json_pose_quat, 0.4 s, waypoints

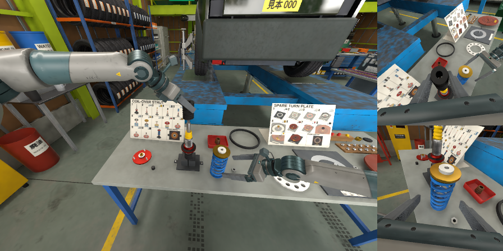R 544 -216 110, 47 63 -61, 80 -60 0, 122. L 650 -1 395, 40 -55 -73, -81 -59 0, 48. Base. Head 0 36. Camera 142 -2 662, 81 0 -59, 0 -100 0
{"right": {"position": [0.544, -0.216, 0.110], "rotation": [0.197, -0.803, -0.401, -0.394], "gripper": 0.122}, "left": {"position": [0.650, -0.001, 0.395], "rotation": [0.165, 0.829, -0.423, 0.327], "gripper": 0.048}, "base": [0.000, 0.000, 0.000], "head": [0.000, 0.627]}

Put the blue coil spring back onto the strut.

{"right": {"position": [0.585, -0.164, 0.104], "rotation": [0.196, -0.803, -0.401, -0.394]}, "left": {"position": [0.650, 0.000, 0.295], "gripper": 0.046}}
